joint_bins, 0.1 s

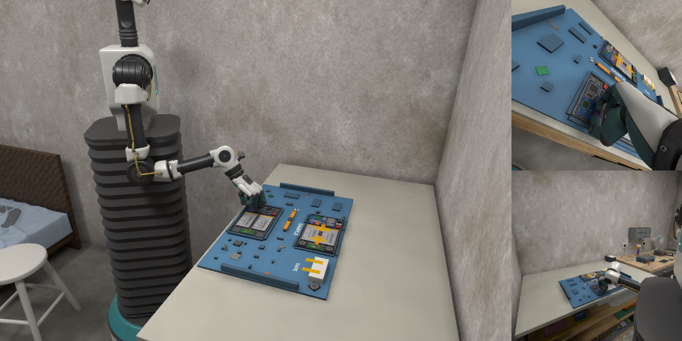R joints -6 7 108 -15 -72 36, 400 -321 19, -2 -2 -100, 84 -54 -1, 5, tips 18 33 106, 18 61 108, 7 44 70, -10 41 63, -21 40 56. Torso joints 458. Base. Camera 225 -1459 682, 15 90 -40, 99 -16 0

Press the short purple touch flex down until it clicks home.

125 131 132 134 123 129 11 128 128 128 128 128 128 128 128 130 128 128 129 128 128 128 128 128 128 128
